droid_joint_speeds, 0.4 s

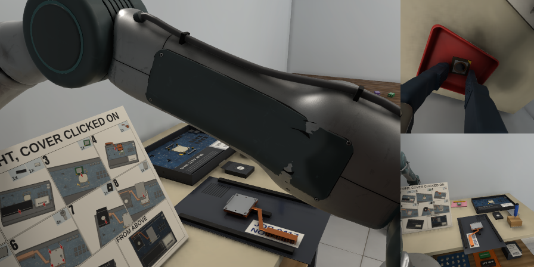R joints -6 63 59 13 53 -17, 766 124 21, 7 18 -98, -27 95 16, 38. Torso joints 161. Base. Camera 84 331 471, 51 -79 -35, -84 -54 -1

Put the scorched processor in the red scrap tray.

[-0.01, -0.09, 0.06, -0.01, 0.00, 0.08, 0.53, 0.000, 0.000, 0.000, 0.000]
